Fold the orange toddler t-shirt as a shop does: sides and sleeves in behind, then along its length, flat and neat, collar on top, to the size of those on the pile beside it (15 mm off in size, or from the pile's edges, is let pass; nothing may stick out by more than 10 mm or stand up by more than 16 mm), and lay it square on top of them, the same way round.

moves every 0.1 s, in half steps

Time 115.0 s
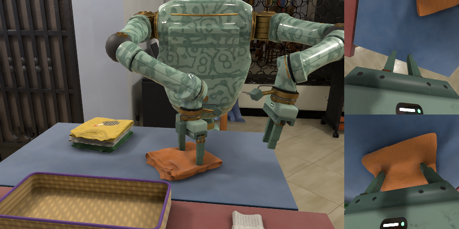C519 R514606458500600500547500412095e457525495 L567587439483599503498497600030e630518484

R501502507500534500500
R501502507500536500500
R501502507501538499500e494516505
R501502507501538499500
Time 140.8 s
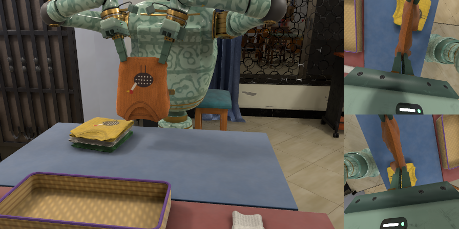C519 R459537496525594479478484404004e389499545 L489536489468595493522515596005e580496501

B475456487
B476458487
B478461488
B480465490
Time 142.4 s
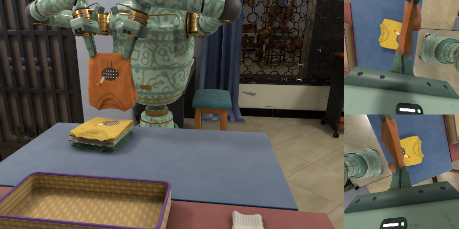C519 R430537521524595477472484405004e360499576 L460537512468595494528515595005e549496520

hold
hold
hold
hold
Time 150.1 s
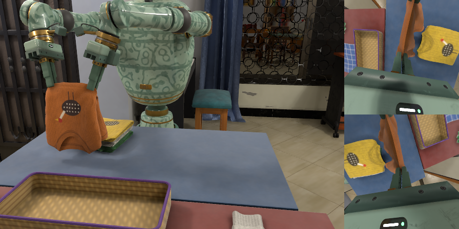C519 R412552465521593469473475407004e394507555 L442552456465592485527525593005e504506522

R502528509 L502528509
R508516523497500503500 L508518523497500500500
R511512533494500503500 L513514535494500503500
R511514539493500501500 L512516540494500503500
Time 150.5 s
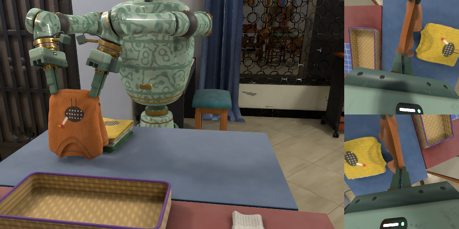C519 R413557469520592467473473408004e385510558 L443557460465592484527526593005e514508519

R510514540493500501500 L512516543494502503500
R511512542493500501500 L512514543493502501500
R515508543493500501500 L514510544493500501500
R515506543493500501500 L514508544494500503500
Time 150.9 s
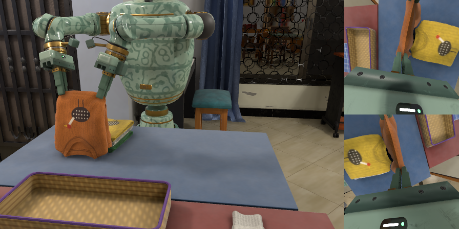C519 R416560477519590462473467409004e374512564 L445560468464591479526532591005e528509517

R512506543493498501500 L512508543493500504500
R512508543493498501500 L514508544493500504500
R512510540494500503500 L511508542494502503500
R511516536496500501500 L510514534496502501500
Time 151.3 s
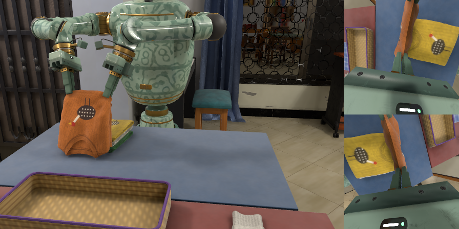C519 R418562486518589457474462411004e367514569 L448562477462589474526537589005e537510517

R509518530496500501500 L509518530496500501500
R509520527496500501500 L509520530496500501500
R510518529496500501500e487520515 L509520530496500501500
R509518530496500501500 L509518530496500501500
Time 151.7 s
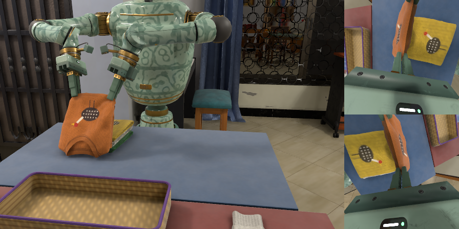C519 R420566492517587454474459412004e363517572 L450566483461587471525540588005e541512517

R507518529496500501500 L509518530496500501500
R510520529496500501500 L510520529496500501500
R510520529496500501500 L510520529
R509522527 L509522527497500500500
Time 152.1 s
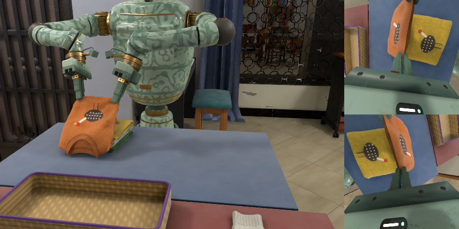C519 R422570497516586452474457414004e361520575 L451570489460586469525543587005e545515518

R506522527499500501500 L506522527
R507522526499500501500 L506522527497502500500
R509524527 L509522527
R509524527497500500500 L509524527497500500500
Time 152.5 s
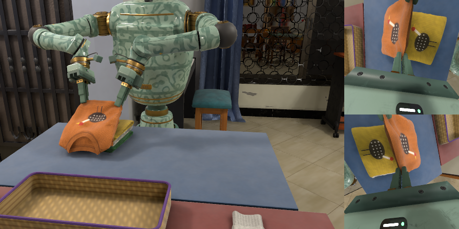C519 R423575503516586451475455414004e359522577 L453575494460586468525544586005e546517518

R507522526496500501500 L509524527
R507522526 L509524527497500503500
R507520526 L509520524
R508518523499500501500 L506518521
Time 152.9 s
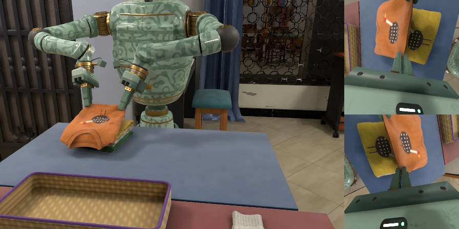C519 R425580509515585449475453415004e358525580 L455580500459585466525546585005e548521519

R506516521 L505516520499500499500
R506516519 L505514520497500500500
R506514519497500500500 L506514521
R505514520 L508514520
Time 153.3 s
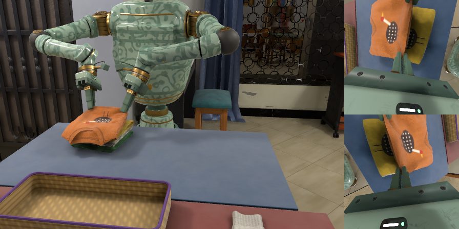C519 R426584513515584448475452416004e358528581 L456584504459584465524547585005e549523519

R505516520 L506514519
R505516520 L506514519
R506512516 L505512517497500500500
hold
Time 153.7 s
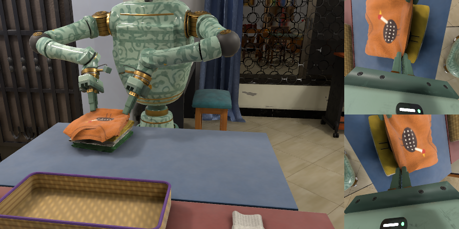C519 R427587517515584448475452416004e357530582 L457587508459584464524548584005e550525520

R501500504 L500502503500500500500
hold
hold
hold
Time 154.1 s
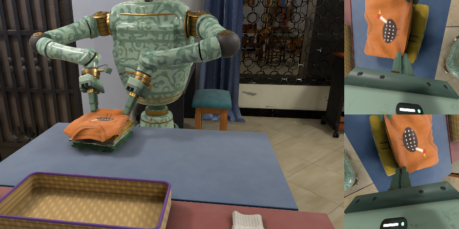C519 R427587517515584448475452416004e357530582 L457587508459584464524548584005e550525520

R501502504499502501500 L500500503500502500500
R502504509499504501500 L501504504500504500500
R502506511500506500500 L501506507500506500500
R502504511500506500500 L501506507499506501500
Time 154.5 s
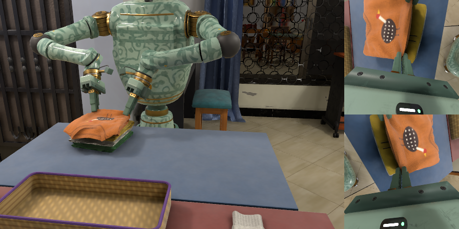C519 R428588518513584447473451417004e357531582 L457588509458584465527548584005e550526520

R501506513500506500500 L500504506500506500500
R502506511500504500500 L500504506500506500500
R502506511 L501504507
R502504511500502500500 L502506509
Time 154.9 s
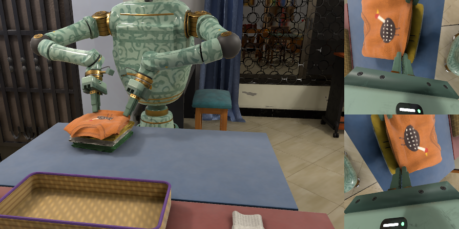C519 R428590520512584447471452418004e358532583 L457589510457584467529548583005e551526521

R504504510e500490494 L504506510
R504504510e500480489 L502504511500502500500
R504504510e502476487 L504504510
R504504510e502474487 L502504509
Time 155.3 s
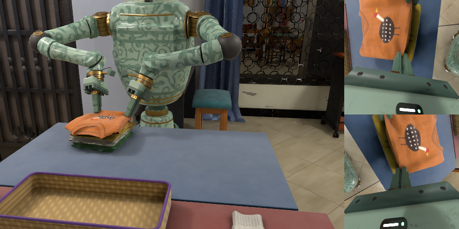C519 R429591523511584446470451418004e358529581 L458591512456584467530548582005e551527521

R505504509e503472486 L502504509
R502504509e505472487 L502504509
Re503480492 L503502506
hold
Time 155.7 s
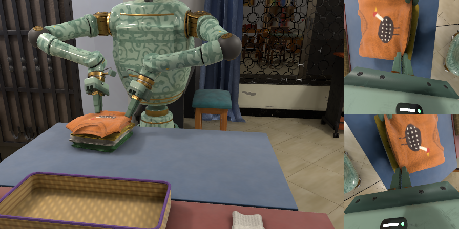C519 R429592524511584446470452418004e358524579 L458591513456584467530548582005e551528521

hold
hold
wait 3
R501498504504502499510 L500500503503500497510
R503498506507502496513 L503498506507500496512
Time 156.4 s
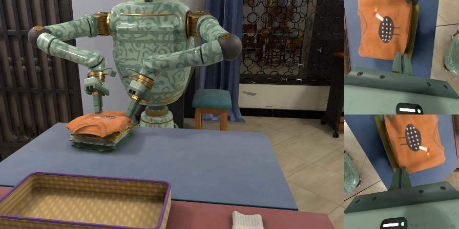C519 R429592524511584447470452418004e358523578 L458591513457584467530548583005e551528521

R503498506507500496500 L501498507509500498500
R501498507509498498500 L502498509509500498500
R502498511510498496500 L504498513510500496500
R504496516513498496500 L505496517512498495500
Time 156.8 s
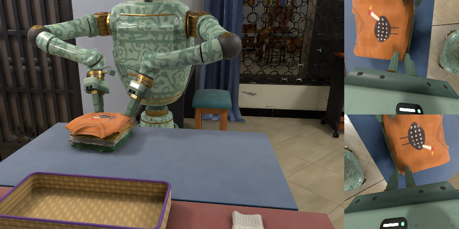C519 R430591526514587453469459414017e358522579 L459591515459587474531541586017e551527520

R505496517514498495500 L505496520514498495500
R506496516514498495500 L505496520514498495500
R506496519512498495500 L506496519513498496500
R508494520512498495500 L506494521513498496500
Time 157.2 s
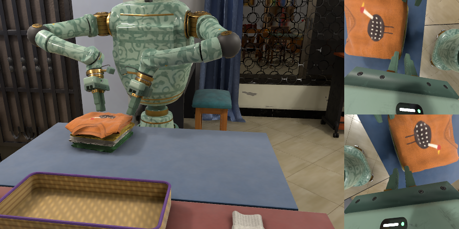C519 R431591529518591462469469410017e357521579 L460591519462591482531531590017e551526520

R506494521514498495500 L508494523514498495500
R505492517514498495500 L508492520513498493500
R496478504513498496500 L508478506513496493500
R485460492513496499500 L509460489513496493500
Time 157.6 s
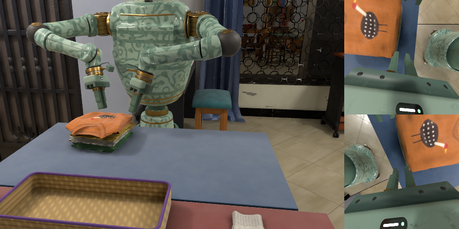C519 R432589533521593471469478408017e357519580 L461589523466593489531522593017e550524520

R481450488513496499500 L509450481510496493500
R482448487513498499500 L509450481510496493500
R482450487513498499500 L508450482510496493500
R482452484513498499503 L511452479510498493504
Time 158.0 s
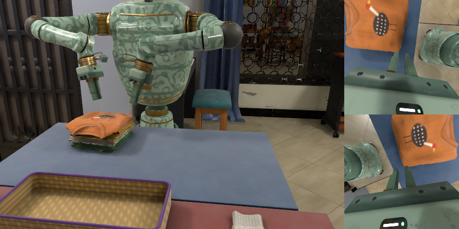C519 R428579530522595480471487405017e356512580 L463579519470595496528513595017e551517519

R478460476511498500500 L508460471509498495500
R474470472508498500503 L506470462506500495503
R472474466507500502500 L505474458506500495500
R472476466506500503503 L505476455505500493503
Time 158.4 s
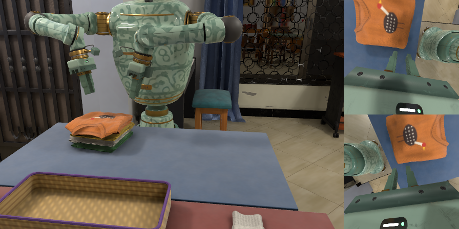C519 R422571524522597488472494404023e357508579 L465571511475597502528505596024e550512519

R472476466506500503500 L505476455503500494500
R472476466507500502504 L506476456503500494503
R472476466507500502500 L506476456504498496500
R473478471506500503500 L506478459504500496500
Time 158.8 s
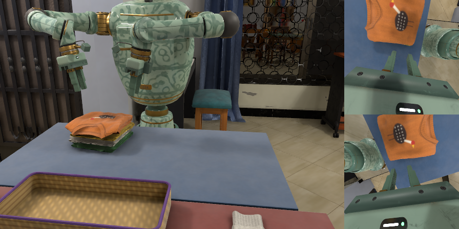C519 R416566516521598493472499404030e359504577 L466566502479598505528501596030e547508518

R482486481 L504484475
R495494494
hold
hold
